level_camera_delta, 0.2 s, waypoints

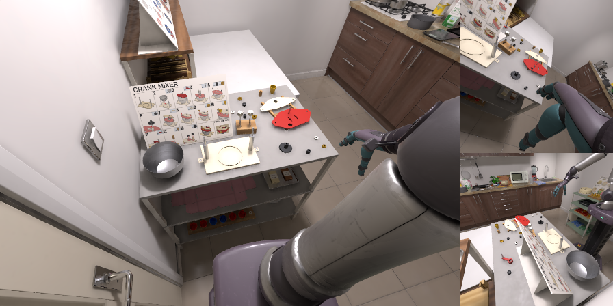R 392 510 389, 0 100 0, -11 0 99, 96, tips 15 -12 123, 21 106 124, 4 106 125, -13 107 122, -28 104 102. Base. Camera 752, 0 78 62, 100 0 0

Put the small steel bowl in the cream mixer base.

R499529501
